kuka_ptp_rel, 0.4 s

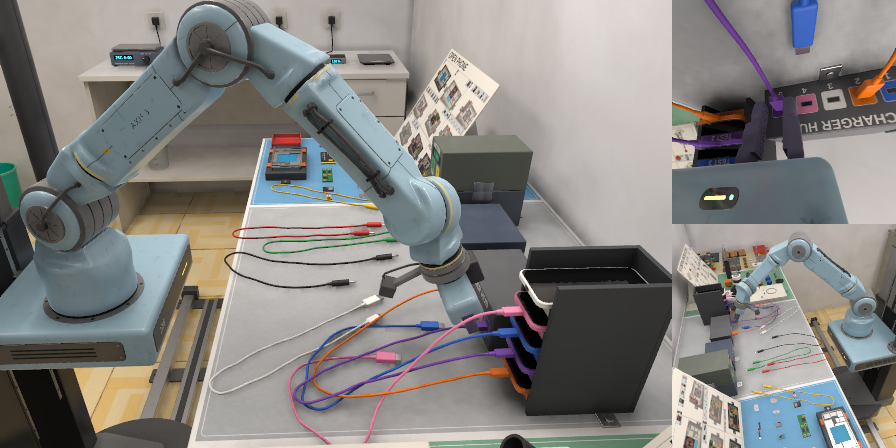R joints 16 43 -3 91 17 27 -44, 680 -173 48, 43 0 -90, 0 100 0, 19. Torso joints 489. Base. Camera 461 -761 532, 4 87 -48, 100 -4 0

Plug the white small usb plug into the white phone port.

PTP_REL {A1 9.11, A2 -6.58, A3 10.29, A4 9.90, A5 -0.95, A6 -0.87, A7 -13.20}
